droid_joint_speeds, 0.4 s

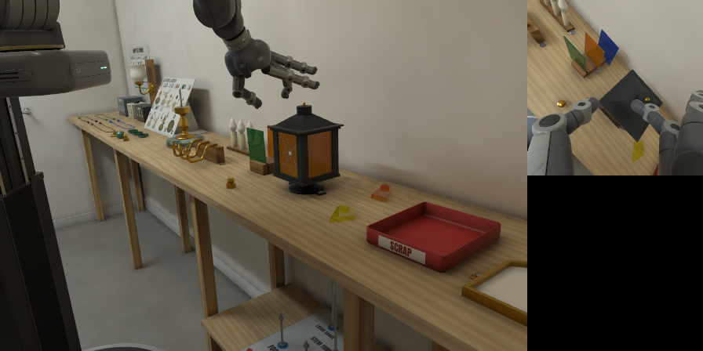R joints 34 42 53 132 23 -8 -9, 537 232 263, 35 52 -78, 93 -21 29, 55, tips 0 -40 176, 30 123 158, 0 38 178, -30 125 157. Torso joints 922. Base. Camera 565 -871 382, -5 96 -29, 100 3 -6

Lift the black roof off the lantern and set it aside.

[0.48, 0.81, 0.23, -0.25, -0.61, -0.13, 0.79, 0.65, 0.000, 0.005, 0.000, 0.000, 0.000, 0.000, 0.000, -0.004, 0.000, 0.000, 0.000, 0.000, 0.001, 0.000, 0.000, 0.000]
